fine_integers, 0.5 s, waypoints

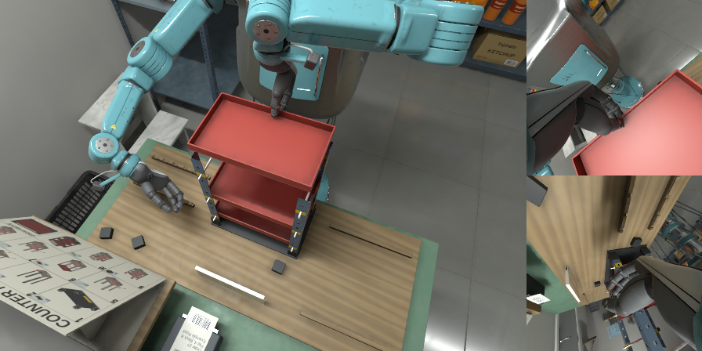R 604 -145 1024, 49 86 -15, -64 24 -73, 16, tips 15 31 124, 24 62 125, 7 62 125. L 392 59 1267, 43 0 -90, 90 -1 43, 0, tips 15 -39 124, 23 -53 124, 6 -54 125. Base. Camera 834 218 1785, -46 -20 -86, -39 92 -1
60443,-14461,102410,-13950,10160,1677,1624,1550,3097,12400,2393,6224,12502,650,6218,12499,39179,5914,126660,19839,19653,4467,0,1459,-3892,12426,2267,-5291,12448,601,-5449,12509,0,0,0

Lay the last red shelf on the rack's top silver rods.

60326,-14485,102465,-13923,10147,1686,1653,1654,3060,12398,2394,6144,12503,768,6280,12524,39189,5912,126065,19793,19606,4506,0,1655,-6369,11343,2118,-4322,12017,525,-4281,11910,30,32,0
